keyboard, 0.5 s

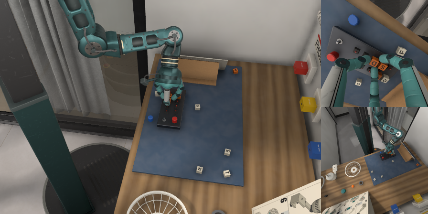R 23 884 823, 0 100 0, 15 0 99, 24, tips 0 -19 151, 19 11 152, -18 10 152. Base. Camera 932, -1 75 66, 100 1 0

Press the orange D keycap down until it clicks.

> r13 z4 thumb 0 -2 0 middle -1 1 0
